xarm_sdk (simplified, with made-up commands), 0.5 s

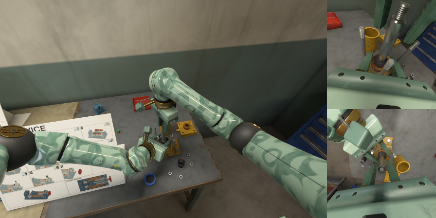R 479 -98 180, -1 1 -100, 93 37 -1, 32. L 480 -99 87, 61 -62 -49, -71 -70 1, 48. Base. Head -13 44. Camera 127 -18 620, 71 -16 -69, -22 -98 0
right.set_servo_cartesian([478.9, -98.2, 179.8, -179.5, -0.7, 111.9])
right.set_gripper_position(249)
left.set_servo_cartesian([479.7, -98.5, 87.2, 179.4, -60.8, -44.7])
left.set_gripper_position(373)
base.move(0.0, 0.0, 0.0)
head.move(-12.7, 43.5)

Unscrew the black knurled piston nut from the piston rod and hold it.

right.set_servo_cartesian([479.5, -98.7, 179.2, -179.9, -0.3, 112.1])
right.set_gripper_position(56)
left.set_servo_cartesian([479.8, -98.8, 86.9, 179.9, -61.1, -45.1])
left.set_gripper_position(0)
